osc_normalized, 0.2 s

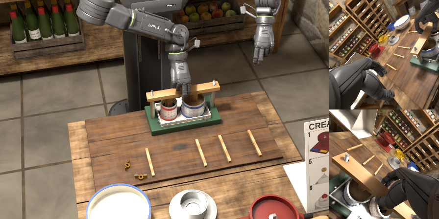R 449 26 155, -7 -1 -100, 100 0 -7, 27, tips 13 18 104, 20 58 105, 5 58 105, -8 35 48, -18 34 44. L 424 295 237, 0 0 -100, -94 33 0, 44, tips 12 -11 105, 20 -68 106, 5 -68 105, -8 -34 55, -18 -33 49. Base. Camera 1569 -291 1258, -68 15 -72, 22 98 0

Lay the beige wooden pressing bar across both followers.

[0.000, 0.000, 0.000, 0.000, 0.000, 0.000, 0.70, 0.000, 0.000, 0.000, 0.000, 0.000, 0.000, 0.000, 0.000, 0.000, 0.000, 0.000, 0.000, 0.000, 0.000, 0.000, 0.000, 0.000, 0.000, 0.000, 0.000, 0.000, -0.09, 0.000, 0.000, 0.000, 0.000, 0.000, 0.000, 0.000, 0.000, 0.000, 0.000, 0.000, 0.000, 0.000, 0.000, 0.000, 0.000, 0.000, 0.000]
